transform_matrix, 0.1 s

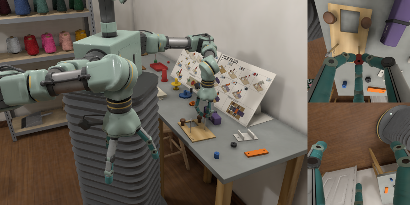R 327 -485 290, 0 0 -100, 0 100 0, 142, tips 0 -82 147, 71 41 147, -71 41 147. L 414 174 100, -2 1 -100, 25 97 1, 15, tips 0 16 146, 13 -8 145, -13 -8 145. Base. Camera 623 -983 732, -34 83 -44, 93 37 -3
right matrix: -1.000 0.000 -0.002 0.327 0.000 1.000 0.003 -0.485 0.002 0.003 -1.000 0.290; gripper: 0.142; thumb: 0.000 -0.082 0.147; index: 0.071 0.041 0.147; middle: -0.071 0.041 0.147
left matrix: -0.969 0.247 -0.018 0.414 0.246 0.969 0.012 0.174 0.021 0.007 -1.000 0.100; gripper: 0.015; thumb: 0.000 0.016 0.146; index: 0.013 -0.008 0.145; middle: -0.013 -0.008 0.145
base: 0.000 0.000 0.000

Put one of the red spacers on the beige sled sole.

right matrix: -1.000 0.000 -0.003 0.327 0.000 1.000 0.003 -0.485 0.003 0.003 -1.000 0.290
left matrix: -0.969 0.246 -0.019 0.414 0.246 0.969 0.012 0.174 0.021 0.007 -1.000 0.085; gripper: 0.001; thumb: 0.000 -0.001 0.137; index: -0.005 0.005 0.133; middle: 0.004 0.003 0.134
